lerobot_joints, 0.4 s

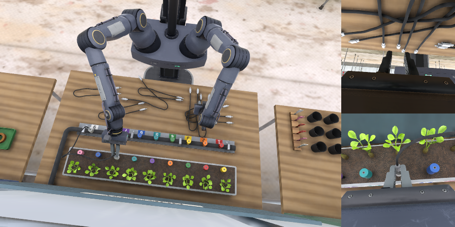R joints 10 57 22 69 -81 28 53, 751 -197 945, 69 -1 -73, 0 -100 0, 10. L joints 6 59 0 80 -18 88 11, 398 227 866, -71 0 -70, 0 -100 0, 27. Torso joints 542. Base. Camera 891 38 1957, -35 1 -94, -10 99 5
{"right_j1.pos": 10.4, "right_j2.pos": 57.5, "right_j3.pos": 21.6, "right_j4.pos": 69.1, "right_j5.pos": -81.2, "right_j6.pos": 28.3, "right_j7.pos": 52.6, "right_grip.pos": 9, "left_j1.pos": 5.7, "left_j2.pos": 58.6, "left_j3.pos": 0.3, "left_j4.pos": 79.6, "left_j5.pos": -18.3, "left_j6.pos": 87.9, "left_j7.pos": 11.4, "left_grip.pos": 24, "t1.pos": 542.2, "forward.pos": 0.0, "left.pos": 0.0, "turn_left.pos": 0.0}

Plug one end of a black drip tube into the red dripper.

{"right_j1.pos": 11.0, "right_j2.pos": 60.6, "right_j3.pos": 21.2, "right_j4.pos": 67.7, "right_j5.pos": -79.5, "right_j6.pos": 28.8, "right_j7.pos": 50.6, "right_grip.pos": 0, "left_j1.pos": 5.6, "left_j2.pos": 58.9, "left_j3.pos": 0.3, "left_j4.pos": 79.0, "left_j5.pos": -18.3, "left_j6.pos": 88.3, "left_j7.pos": 11.4, "left_grip.pos": 24, "t1.pos": 541.5, "forward.pos": 0.0, "left.pos": 0.0, "turn_left.pos": 0.0}
